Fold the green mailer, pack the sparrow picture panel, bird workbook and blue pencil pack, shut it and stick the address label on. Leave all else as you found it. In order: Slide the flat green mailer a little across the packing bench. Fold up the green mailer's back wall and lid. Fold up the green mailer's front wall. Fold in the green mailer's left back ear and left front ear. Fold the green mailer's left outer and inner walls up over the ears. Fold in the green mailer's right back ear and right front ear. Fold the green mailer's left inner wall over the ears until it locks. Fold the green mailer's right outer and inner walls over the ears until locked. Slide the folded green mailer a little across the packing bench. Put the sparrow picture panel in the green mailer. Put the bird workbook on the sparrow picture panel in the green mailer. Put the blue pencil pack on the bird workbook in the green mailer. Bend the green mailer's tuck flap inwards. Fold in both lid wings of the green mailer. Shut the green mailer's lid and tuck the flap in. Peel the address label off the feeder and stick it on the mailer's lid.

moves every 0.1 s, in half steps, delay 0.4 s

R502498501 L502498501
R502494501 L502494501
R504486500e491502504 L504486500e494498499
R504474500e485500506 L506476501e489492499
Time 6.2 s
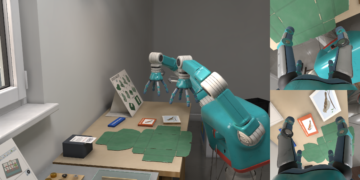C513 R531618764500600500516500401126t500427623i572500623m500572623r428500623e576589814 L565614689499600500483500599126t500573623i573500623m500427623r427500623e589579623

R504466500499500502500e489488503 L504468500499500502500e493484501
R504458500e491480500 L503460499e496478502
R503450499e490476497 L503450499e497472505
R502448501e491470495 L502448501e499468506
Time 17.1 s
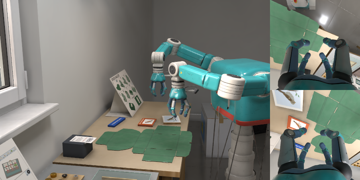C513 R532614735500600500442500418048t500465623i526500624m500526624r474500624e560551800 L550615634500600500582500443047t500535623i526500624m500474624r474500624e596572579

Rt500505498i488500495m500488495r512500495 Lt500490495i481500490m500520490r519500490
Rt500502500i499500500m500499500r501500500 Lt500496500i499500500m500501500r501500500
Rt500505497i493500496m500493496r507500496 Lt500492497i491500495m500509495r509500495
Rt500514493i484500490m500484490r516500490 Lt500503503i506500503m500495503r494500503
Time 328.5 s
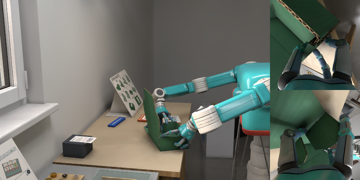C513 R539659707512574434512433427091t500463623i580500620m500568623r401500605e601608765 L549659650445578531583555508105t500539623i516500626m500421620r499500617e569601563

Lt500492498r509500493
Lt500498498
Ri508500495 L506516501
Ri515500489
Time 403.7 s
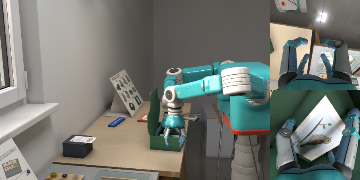C513 R542666679500600500403500525122t500431623i594500610m500567624r404500609e558591746 L541633587500600500567500426053t500533623i533500623m500466623r467500623e587559535

R508412498i497500502r505500503e498446508
R520404497i502500499m500506498r499500500e500440509
R539422508t500497499i510500492m500504498r491500493
R556452527m500503499
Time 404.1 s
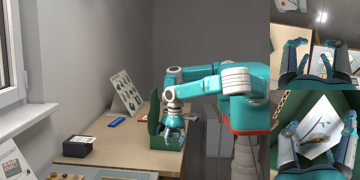C513 R542660679500600500403500525106t500439625i589500614m500558626r410500613e558588747 L541633587500600500567500426053t500533623i533500623m500466623r467500623e587559535

R552474566i504500496
R540484603500502500500i502500498
R527490635i504500496
R517494652e573484643
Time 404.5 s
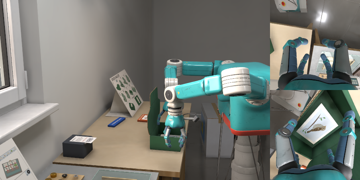C513 R547642679500600500403500525118t500434623i590500614m500565623r410500614e558577750 L541633587500600500567500426053t500533623i533500623m500466623r467500623e587559535

R507496658e593476636
R498496653
R486498639
R470498626
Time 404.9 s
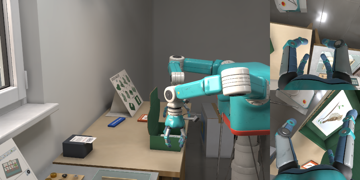C513 R556638700499600500403500526122t500433623i591500613m500568623r404500609e566574771 L541633587500600500567500426053t500533623i533500623m500466623r467500623e587559535

R453498618502502501500
R442500614
R432502611
R424504609
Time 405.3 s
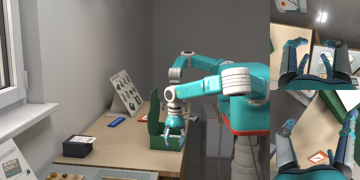C513 R556638733500600499403500525122t500433623i592500612m500568623r404500609e587570797 L541633587500600500567500426053t500533623i533500623m500466623r467500623e587559535

R419504601e489508496
R417508593e471512486
R410516585502502501500e453520473
R411524571
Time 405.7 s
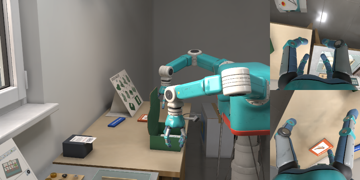C513 R544638759500600500404500526122t500433623i592500612m500568623r404500609e598570804 L541633587500600500567500426053t500533623i533500623m500466623r467500623e587559535

R441514540
hold
R501496498
hold
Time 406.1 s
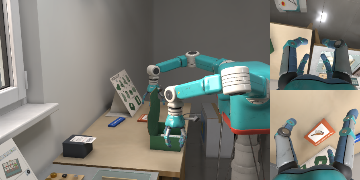C513 R525641781500600500404500527122t500433623i592500612m500568623r404500609e593573802 L541633587500600500567500426053t500533623i533500623m500466623r467500623e587558535

R500498500500500500500
hold
R501522498t500502501m500497501
R499566497t500508502i503500498m500488503r501500501
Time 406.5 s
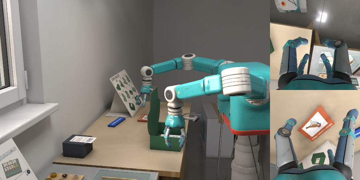C513 R518643786500600500404500527122t500433623i592500612m500568623r404500609e588576798 L541633587500600500567500426053t500533623i533500623m500466623r467500623e587559535

R498592499t500502501i504500497m500497501r500500499
R500586500t500508501i502500498m500489502r501500501
R502564501t500499499i502500498m500502499r499500499
R502542501t500502500i501500499m500496500r499500499
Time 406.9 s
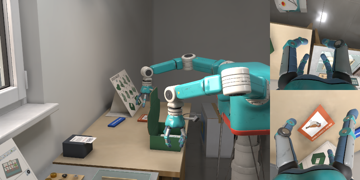C513 R518645786500600500404500527121t500433623i592500612m500567623r404500609e587577798 L541633587500600500567500426053t500533623i533500623m500466623r467500623e587559535

R501522498t500508500i499500500m500486500r501500501
Rt500498499i503500497m500504498r498500498
R503502499
Rt500493499i506500495m500510498
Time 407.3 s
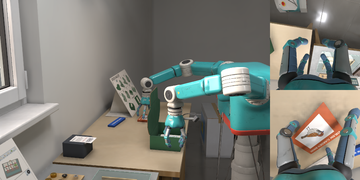C513 R518664786500600500404500527105t500440625i594500611m500558625r406500610e585586796 L541633587500600500567500426053t500533623i533500623m500466623r467500623e587559535

Rt500497499m500509498
R503498499t500509500i503500497m500491500r498500498
R503494499t500514500m500487500
Rm500487500
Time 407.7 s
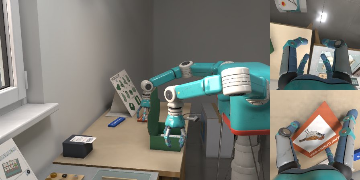C513 R517666786499600501404499527105t500439624i592500612m500558624r406500610e585588796 L541633587500600500567500426053t500533623i533500623m500466623r467500623e587559535

Rt500502500m500496501
Rt500506500i500500499m500488501r501500500
Rt500513500i498500502m500478500r503500502
Rt500515500i496500503m500477499r505500504
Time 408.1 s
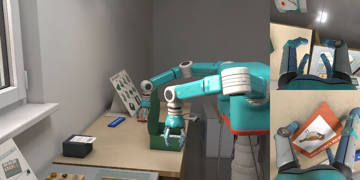C513 R518666786500600500404500527100t500444623i595500610m500557623r406500610e585588796 L541633587500600500567500426053t500533623i533500623m500466623r467500623e587559535

Rt500519498i496500503m500474497r504500503
Ri496500503r503500502
Ri495500503m500474496r502500501
hold
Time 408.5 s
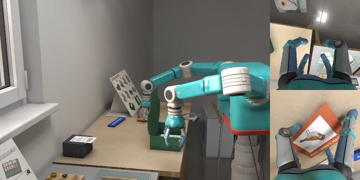C513 R517666786500600500404500527091t500448623i591500613m500552624r409500613e585588796 L541633587500600500567500426053t500533623i533500623m500466623r467500623e587559535

Ri497500502r499500499
Ri496500502
hold
hold
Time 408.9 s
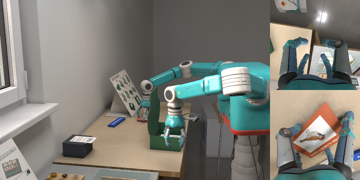C513 R517666786500600500404500527089t500449623i587500616m500552624r416500618e585588796 L541633587500600500567500426053t500533623i533500623m500466623r467500623e587559535

R502480501i496500502
R502460501
R500432500e509462508
R504412498i497500501e513452510
R512406491e514452512
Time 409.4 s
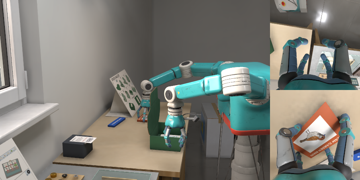C513 R517666786500600500404500527089t500449623i581500620m500552624r419500620e585588796 L541633587500600500567500426053t500533623i533500623m500466623r467500623e587559535

R525414475e526456515
R549420450e535452520
R573424424500498500500e538456522
R590438406e539464520
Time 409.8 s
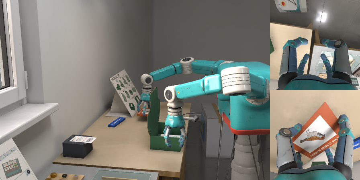C513 R517653786500600500404500527089t500449623i578500621m500552624r419500620e587580798 L541633587500600500567500426053t500533623i533500623m500466623r467500623e587558535

R593450401e530468512
R590470402e516480504
R584480405e502484497
R585486403
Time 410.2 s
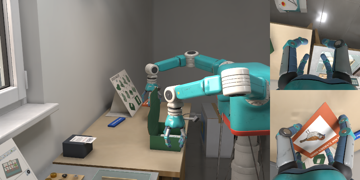C513 R527636775500600500404500527089t500449623i578500621m500552623r419500620e594570802 L541633587500600500567500426053t500533623i533500623m500466623r467500623e587559535

R582488400
R571492395498498499500
R554494393
R533500392
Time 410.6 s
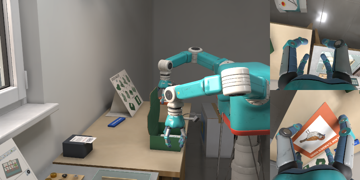C513 R546629753499600501404499526089t500449623i578500621m500552623r419500620e598565803 L541633587500600500567500426053t500533623i533500623m500466623r467500623e587559535

R516504392
R500512390
R488520387e422514398
R476528385500498500500
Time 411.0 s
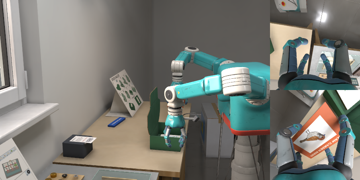C513 R561627730500600500403500526089t500449623i578500621m500552623r419500620e588564797 L541633587500600500567500426053t500533623i533500623m500466623r467500623e587559535

R461530382
R446538380
R438538387
R462524430
